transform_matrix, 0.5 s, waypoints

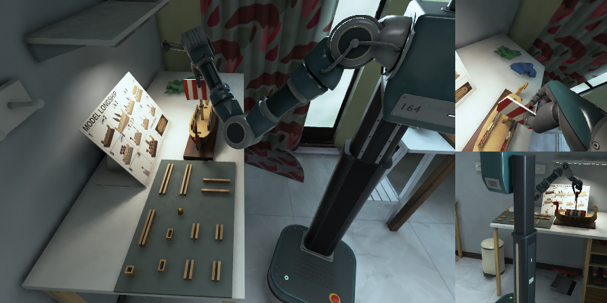R -112 -660 271, -4 -2 -100, -94 -34 5, 7, tips 15 31 124, 15 62 125, 7 45 63, -10 43 56, -22 42 50. Base. Camera 653 -196 695, -68 -30 -67, -41 91 1
matrix: 0.336 -0.941 -0.041 -0.112 -0.942 -0.336 -0.019 -0.660 0.004 0.045 -0.999 0.271; gripper: 0.007; thumb: 0.015 0.031 0.124; index: 0.015 0.062 0.125; middle: 0.007 0.045 0.063; ring: -0.010 0.043 0.056; little: -0.022 0.042 0.050
base: 0.000 0.000 0.000

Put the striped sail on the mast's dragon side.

matrix: 0.345 -0.938 -0.040 -0.114 -0.939 -0.344 -0.021 -0.658 0.006 0.045 -0.999 0.234; gripper: 0.000; thumb: 0.016 0.045 0.120; index: 0.017 0.049 0.121; ring: -0.010 0.041 0.057
